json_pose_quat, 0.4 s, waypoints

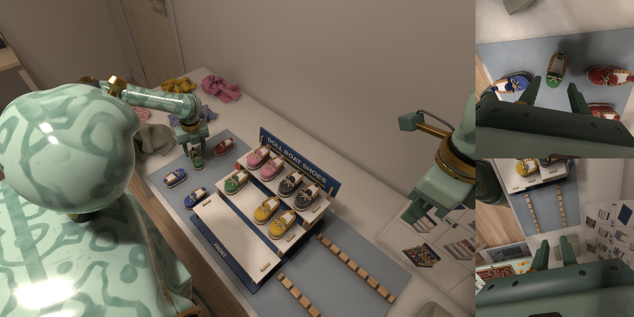R 504 -311 410, 0 0 -100, 100 0 0, 23. L 446 325 87, -2 1 -100, 95 -32 -2, 53. Base. Camera 145 -281 799, 42 50 -76, 75 -66 -2
{"right": {"position": [0.504, -0.311, 0.410], "rotation": [0.001, 0.709, 0.705, 0.001], "gripper": 0.023}, "left": {"position": [0.446, 0.325, 0.087], "rotation": [0.009, -0.813, -0.582, 0.007], "gripper": 0.053}, "base": [0.000, 0.000, 0.000]}

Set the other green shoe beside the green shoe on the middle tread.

{"left": {"position": [0.445, 0.325, 0.083], "rotation": [0.009, -0.814, -0.581, 0.005], "gripper": 0.050}}
